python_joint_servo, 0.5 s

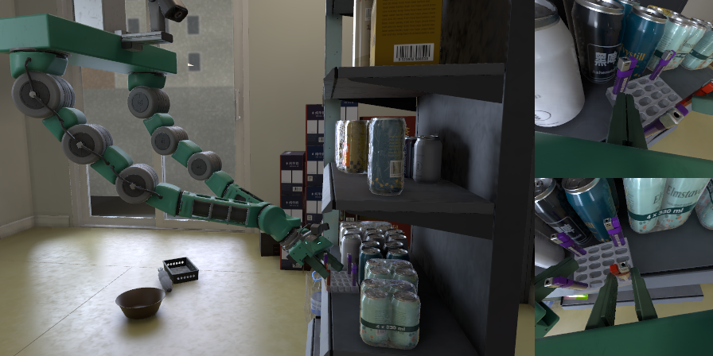R joints -23 39 -3 43 0 -40 24, 707 40 48, 68 18 -71, 27 -96 1, 22. L joints 0 31 14 18 97 -25 85, 740 145 27, 83 -37 -42, -41 -91 0, 0. Torso joints 10. Base. Camera 881 -1083 497, -30 94 -14, 95 30 -1
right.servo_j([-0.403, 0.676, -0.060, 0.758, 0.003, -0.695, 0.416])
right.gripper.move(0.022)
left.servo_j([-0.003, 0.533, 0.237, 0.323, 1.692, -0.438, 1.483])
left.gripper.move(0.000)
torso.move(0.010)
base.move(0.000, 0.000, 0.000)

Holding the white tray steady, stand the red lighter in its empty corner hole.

right.servo_j([-0.404, 0.673, -0.058, 0.762, 0.006, -0.701, 0.416])
right.gripper.move(0.042)
left.servo_j([-0.004, 0.524, 0.243, 0.315, 1.683, -0.435, 1.489])
